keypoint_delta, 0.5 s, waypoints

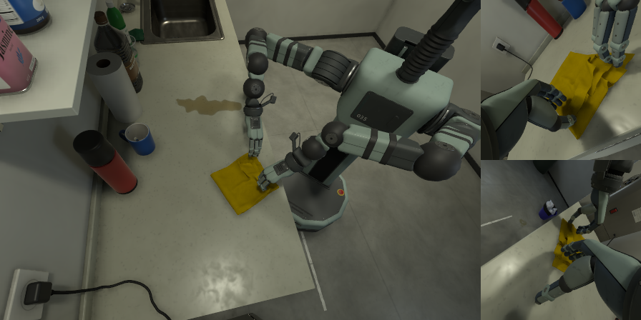R 97 721 482, -10 99 -1, 21 1 -98, 81, tips 12 -10 103, 18 89 104, 4 90 105, -11 91 103. L 145 717 328, -6 100 -2, 93 6 37, 30, tips 12 -18 104, 17 -61 106, 3 -61 105, -11 -61 102. Camera 755, 6 87 49, 100 -7 0

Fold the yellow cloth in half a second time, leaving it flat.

R496519497491501492493497492t500500500i501500500m500500500r500500500 L506519500495502498487497494t500500500i500500500m500500500r500500500
